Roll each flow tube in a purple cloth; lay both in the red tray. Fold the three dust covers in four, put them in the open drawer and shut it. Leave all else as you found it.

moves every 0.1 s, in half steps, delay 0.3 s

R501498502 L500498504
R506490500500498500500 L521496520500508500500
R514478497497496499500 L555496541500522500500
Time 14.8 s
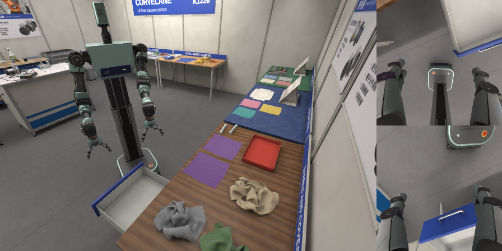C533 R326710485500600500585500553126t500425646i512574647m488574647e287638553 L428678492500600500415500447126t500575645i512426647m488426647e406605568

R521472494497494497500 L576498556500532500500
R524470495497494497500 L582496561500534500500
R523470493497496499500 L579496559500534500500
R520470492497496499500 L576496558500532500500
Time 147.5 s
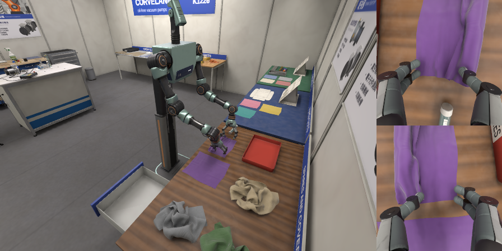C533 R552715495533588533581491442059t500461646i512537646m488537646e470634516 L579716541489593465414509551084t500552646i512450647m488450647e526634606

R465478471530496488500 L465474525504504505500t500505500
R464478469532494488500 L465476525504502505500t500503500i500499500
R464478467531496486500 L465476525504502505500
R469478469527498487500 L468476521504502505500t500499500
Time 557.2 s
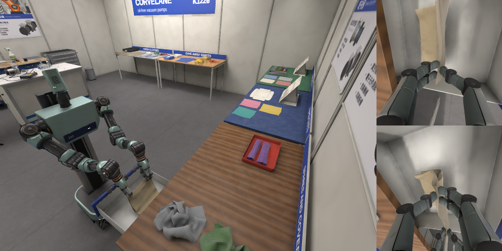C533 R401726409526597497427521565000t500488645i512505646m488504647e316689444 L422726439515596478420525554000t500508644i512493647m488490647e357690506

hold
hold
R490510506502498506500 L490510508504500505500
R481522512504498511500 L482522514508500510500
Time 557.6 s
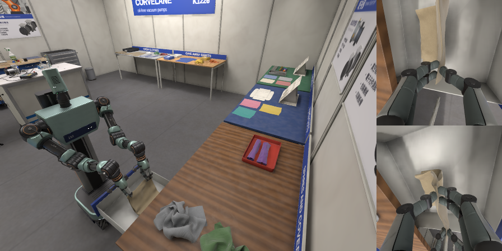C533 R401726409526597497427521565000t500488645i512505646m488504647e316689444 L422726439515596478420525554000t500508644i512493647m488490647e357690506

R478528515507498512500 L478528515509500512500
R478526515507500512500 L478528515508502510500
R478526515507500512500 L478526515508502510500
R478526515507498512500 L478526515509502512500
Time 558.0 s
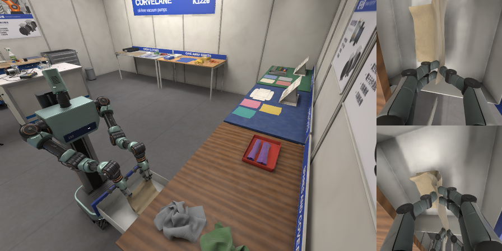C533 R399729411521598500425516564000t500488645i512505646m488504646e316689444 L420729441511598481419520555000t500508644i512493647m488490647e357690506

R477528513507498512500 L478528515509502512500
R477528513507498512500 L478528515509502512500
R476528516507498512500 L478528515509500512500
R476530516507500512500 L478530515509500512500
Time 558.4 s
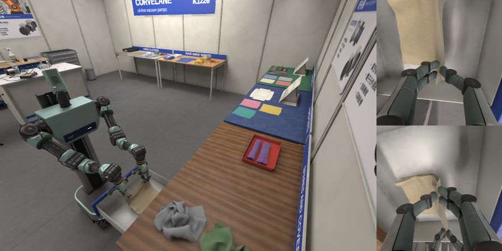C533 R394736414512599505424505564000t500488645i512505646m488504646e316690444 L415736444503599488418509557000t500508644i512493647m488490647e357691506

R476532516507500512500 L476532516509502512500
R476534516507498512500 L476534516511502511500
R478532515507498512500 L477532518511502511500
R478532515508500514500 L476532516509500512500
